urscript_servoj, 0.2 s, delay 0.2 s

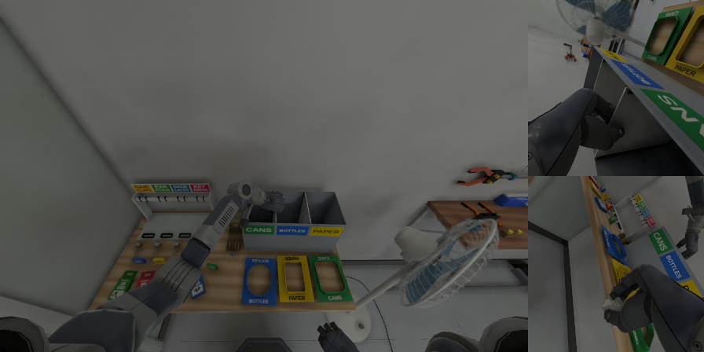R joints 18 -41 22 86 87 -63 -148, 190 -210 842, 44 0 -90, 55 79 27, 14, tips 16 27 125, 21 55 126, 4 57 126, -13 51 123, -28 51 109. L joints 0 41 -30 59 53 -62 -93, 592 -51 1022, 48 -12 -87, 20 98 -2, 0, tips 16 -40 123, 21 -53 126, 5 -52 125, -12 -50 121, -28 -49 109. Torso joints 780. Base. Head 0 42. Camera 116 0 1648, 74 0 -67, 0 -100 0
servoj([0.3137, -0.7206, 0.3820, 1.5001, 1.5161, -1.1063, -2.5907]) # right
rq_move(218) # right
set_thumb([0.016, 0.027, 0.125]) # right
set_index([0.021, 0.055, 0.126]) # right
set_middle([0.004, 0.057, 0.126]) # right
set_ring([-0.013, 0.051, 0.123]) # right
set_little([-0.028, 0.051, 0.109]) # right
servoj([-0.0086, 0.7090, -0.5251, 1.0295, 0.9329, -1.0786, -1.6205]) # left
rq_move(255) # left
set_thumb([0.016, -0.040, 0.123]) # left
set_index([0.021, -0.053, 0.126]) # left
set_middle([0.005, -0.052, 0.125]) # left
set_ring([-0.012, -0.050, 0.121]) # left
set_little([-0.028, -0.049, 0.109]) # left
set_torso([0.780])
set_base([0.000, 0.000, 0.0000])
set_head([0.0000, 0.7344])

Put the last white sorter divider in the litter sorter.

servoj([0.3132, -0.7196, 0.3818, 1.5002, 1.5151, -1.1059, -2.5889]) # right
rq_move(255) # right
set_thumb([0.015, 0.032, 0.124]) # right
set_index([0.021, 0.053, 0.125]) # right
set_middle([0.004, 0.056, 0.126]) # right
set_ring([-0.013, 0.049, 0.122]) # right
servoj([-0.0132, 0.7071, -0.5241, 1.0156, 0.9353, -1.0672, -1.6302]) # left
set_thumb([0.017, -0.073, 0.105]) # left
set_index([0.019, -0.030, 0.114]) # left
set_middle([0.005, -0.045, 0.121]) # left
set_ring([-0.012, -0.045, 0.119]) # left
set_base([0.000, 0.000, -0.0001])
set_head([-0.0020, 0.7322])
